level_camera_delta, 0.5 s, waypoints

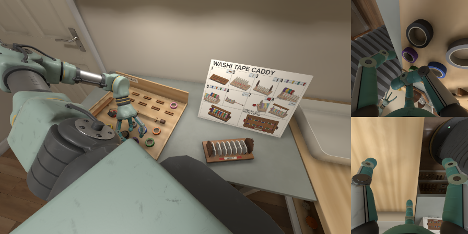R 537 443 -177, 0 100 0, -75 0 66, 142, tips 0 -82 147, 71 41 147, -71 41 147. L -199 549 324, 19 78 -59, -23 62 75, 58, tips 0 -28 102, 36 -21 147, -36 -21 147. Base. Head 42 52. Camera 594, 0 78 62, 100 0 0

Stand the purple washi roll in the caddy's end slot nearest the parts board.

R500500500 L495504500499499501501t500500499i500500500m500500500 B500500500 E499500
